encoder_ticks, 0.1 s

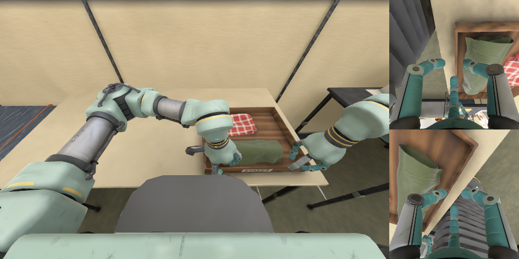R joints 100 86 -99 135 -117 104 17, 304 -365 99, 0 11 -99, -100 0 0, 35, tips 0 -26 147, 22 13 146, -22 13 146. L joints 84 5 -84 123 -131 102 116, 304 -104 97, 0 -26 -97, 87 48 -13, 40, tips 0 28 146, 25 -14 147, -24 -14 147. Torso joints 281. Base. Head 0 50. Camera 102 -3 532, 64 0 -77, 0 -100 0
3191,3026,924,3587,715,3227,2241,35,0,-26,147,22,13,146,-22,13,146,3002,2101,1090,3452,556,3206,3372,40,0,28,146,25,-14,147,-24,-14,147,281,0,0,2048,2047,2616

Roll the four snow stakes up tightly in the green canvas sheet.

3198,2989,925,3556,727,3257,2234,64,0,-42,147,36,21,146,-37,21,146,3007,2102,1101,3405,605,3198,3306,69,0,45,146,39,-23,147,-39,-22,147,282,0,0,2048,2047,2616
